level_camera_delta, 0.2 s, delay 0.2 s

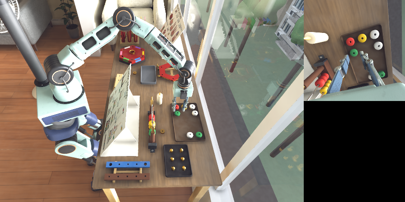R 173 850 692, 0 100 0, 100 0 2, 42. Base. Camera 921, 2 75 66, 100 -2 0

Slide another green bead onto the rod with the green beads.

R499527501 B500500500
